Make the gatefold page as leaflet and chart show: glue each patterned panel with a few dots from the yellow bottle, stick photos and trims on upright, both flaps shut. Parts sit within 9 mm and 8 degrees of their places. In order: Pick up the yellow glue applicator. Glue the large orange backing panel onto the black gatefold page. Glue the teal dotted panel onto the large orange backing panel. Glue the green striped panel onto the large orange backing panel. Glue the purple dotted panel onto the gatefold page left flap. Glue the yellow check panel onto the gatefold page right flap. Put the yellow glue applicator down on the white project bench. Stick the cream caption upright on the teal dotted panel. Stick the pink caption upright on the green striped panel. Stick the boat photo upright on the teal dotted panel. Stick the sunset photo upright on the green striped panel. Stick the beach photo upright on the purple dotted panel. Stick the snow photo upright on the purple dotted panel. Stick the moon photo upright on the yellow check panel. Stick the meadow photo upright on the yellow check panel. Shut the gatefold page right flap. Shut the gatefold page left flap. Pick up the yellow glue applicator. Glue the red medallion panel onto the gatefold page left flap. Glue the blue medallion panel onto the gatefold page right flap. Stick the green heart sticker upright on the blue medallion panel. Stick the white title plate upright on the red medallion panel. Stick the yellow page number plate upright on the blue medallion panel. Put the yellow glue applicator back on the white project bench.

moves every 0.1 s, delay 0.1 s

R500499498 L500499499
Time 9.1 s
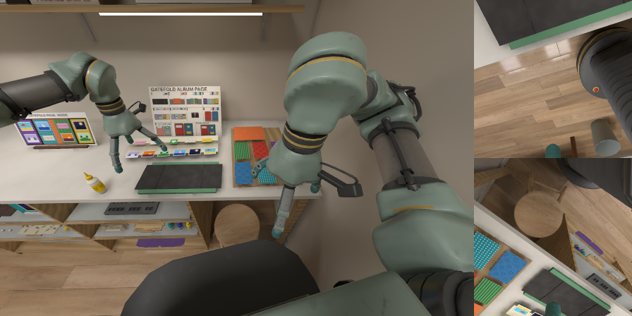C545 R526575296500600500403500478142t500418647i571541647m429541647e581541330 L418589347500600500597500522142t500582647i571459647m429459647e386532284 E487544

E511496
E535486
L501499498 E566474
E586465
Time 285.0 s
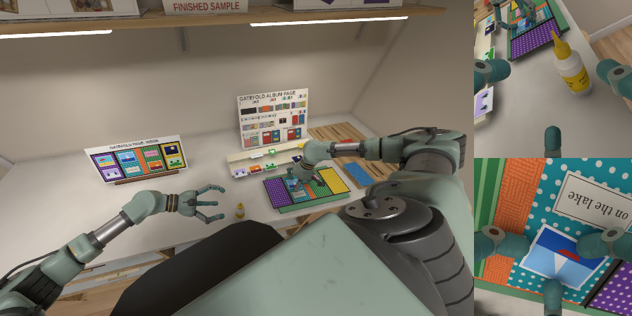C549 R574667352500600500400500493040t500472632i524514632m475514632e617568313 L484641315591538517521493403086t500551646i544475647m455474647e391607246 E471549

Rt500502500i499499500m501499500
Rt500505498i496497498m505497498
Rt500508497i493496496m508495496
Rt500509496i491495495m509495495
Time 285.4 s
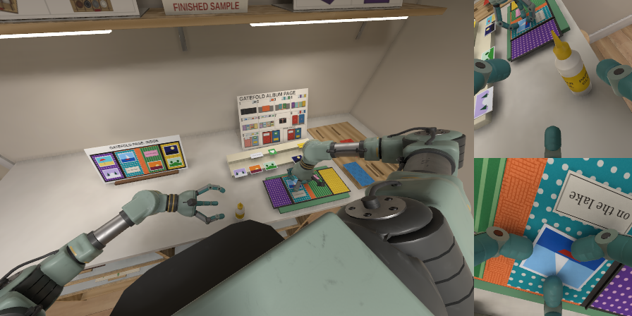C549 R574667352500600500400500493031t500475631i520511630m480511630e617568313 L484641315591538517521494403086t500551646i544475647m455474647e391607246 E471549

Rt500507498i493496497m507496497
Rt500496503i505503504m495503504
R499498499i507504505
hold
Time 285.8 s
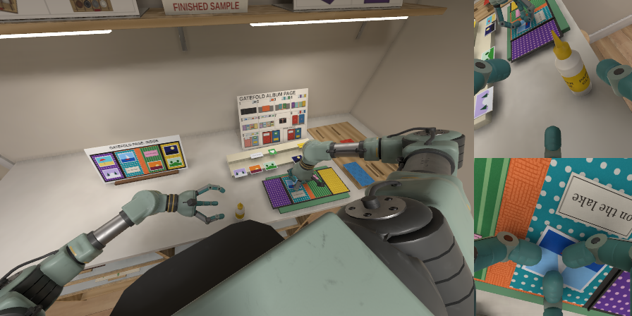C549 R574667352500600500400500493030t500477632i520511631m481511632e617568313 L484641315591538517521494403086t500551646i544475647m455474647e391607246 E471549

hold
R499499498t500498501m498501501
Rm498501501
Rt500498501i502501501
R500499499
R499499499m498501501
R499500499i501501501
Rm498501501
hold
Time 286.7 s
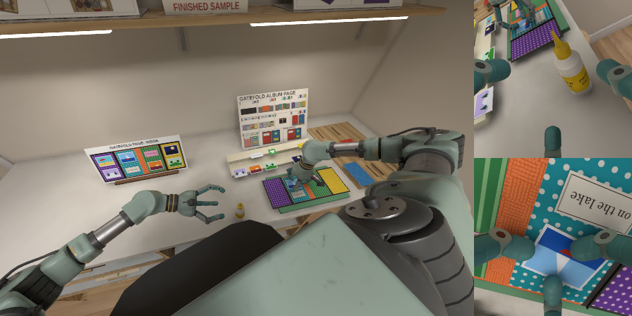C549 R573667352500600500400500493035t500474633i522512633m478513633e617568313 L484641315591538517521494403086t500551646i544475647m455474647e391607247 E471549

Rt500500501i501501502
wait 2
R500499499m499501501
R500497499
R501490499m500501501
R500482499m501500500
R500473498t500501499i500500499
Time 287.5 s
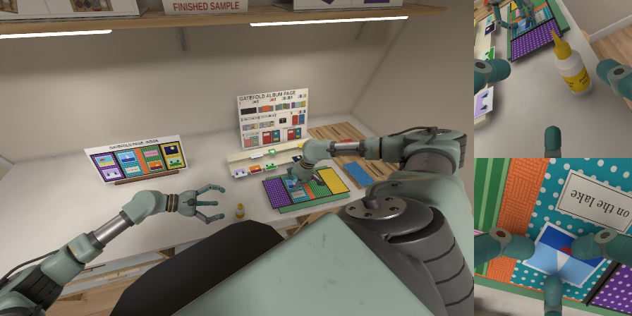C549 R574664352500600500400500493036t500474633i523513634m477513633e618566312 L484641314591538517521493403086t500551646i544475647m455474647e391607246 E471549

R499470498i499499499m501499499
R500478498
R500489499
hold
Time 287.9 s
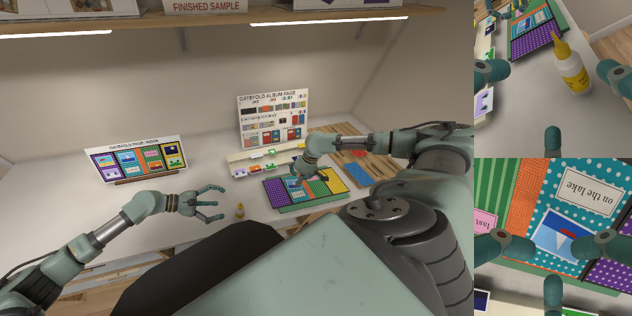C549 R574657352500600500400500493034t500475632i522512633m478513633e620562311 L484641315591538518521494403086t500551646i544475647m455474647e391607246 E471549

hold
hold
L499485498
R499498498 L497470495
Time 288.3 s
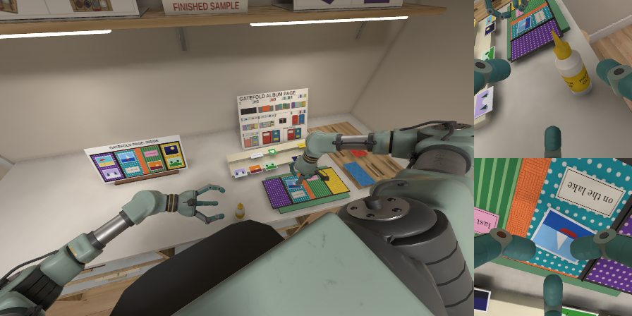C549 R574657352500600500400500493034t500475632i522512633m478513633e620562311 L484640314591538517521493403086t500551646i544475647m455474647e391607246 E471549

L489454488
L481450478
L470454467
L462463457
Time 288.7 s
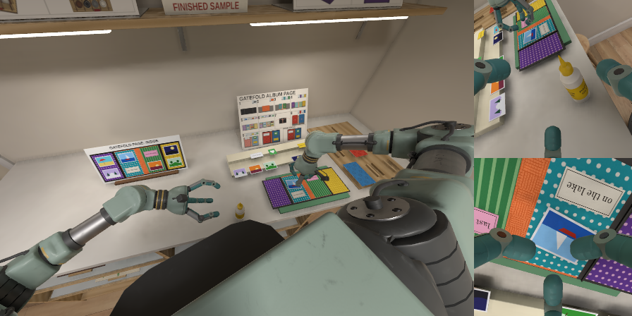C549 R574657352500600500400500493034t500475632i522512633m478513633e619562311 L478623308591538518522494403086t500551646i544475647m456474647e380597242 E471549

L456473451
L454479449
L453483449
L454485449
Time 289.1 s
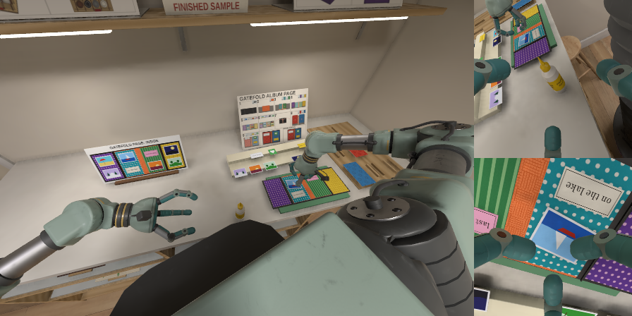C549 R574656352500600500400500493034t500475632i522512633m478513633e620562311 L459614288591538518522494403086t500551646i544475647m456474647e369588221 E471549

L457486452
L461488456
L469488465
L477489474
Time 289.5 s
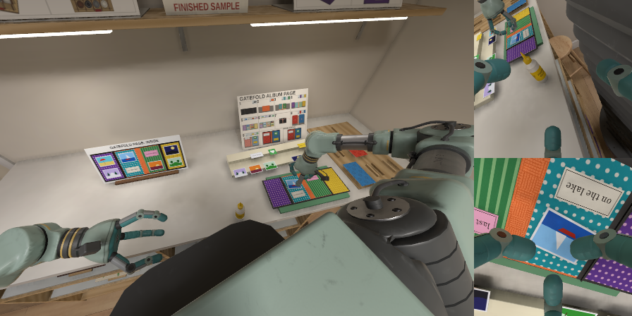C549 R574657353500600500400500493034t500475632i522512633m478513633e620562312 L447610275591538518522494403086t500551646i544475647m456474647e364580201 E471549

L487492486
hold
hold
hold
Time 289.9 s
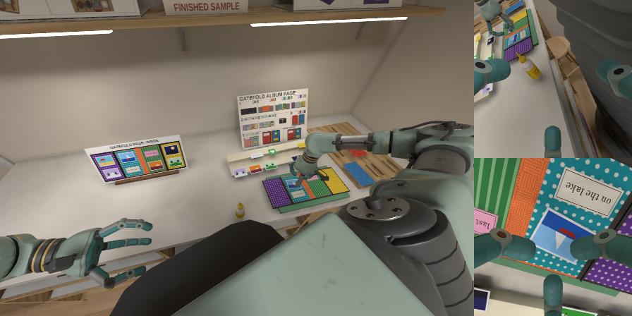C549 R574657353500600500400500493034t500475632i522512633m478513633e620562312 L443609272591538518522494403086t500551646i544475647m456474647e364577196 E471549

hold
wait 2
L501500498
hold
hold
